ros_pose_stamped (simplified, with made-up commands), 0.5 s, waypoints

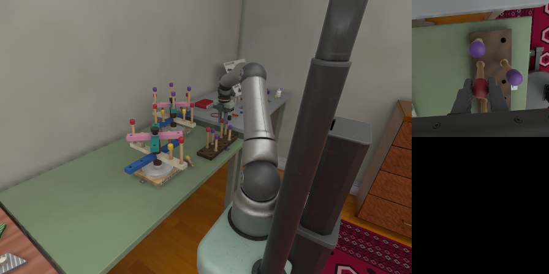R 445 -499 124, 0 0 -100, -100 0 0, 22. Base. Camera -98 526 618, 48 -75 -46, -83 -55 4
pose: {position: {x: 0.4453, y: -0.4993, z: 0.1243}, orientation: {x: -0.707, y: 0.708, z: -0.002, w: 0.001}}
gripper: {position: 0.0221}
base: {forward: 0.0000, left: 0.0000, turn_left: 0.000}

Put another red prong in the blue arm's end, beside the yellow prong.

pose: {position: {x: 0.4457, y: -0.4983, z: 0.1403}, orientation: {x: -0.707, y: 0.708, z: 0.001, w: -0.002}}
gripper: {position: 0.0001}
base: {forward: 0.0000, left: -0.0005, turn_left: 0.000}
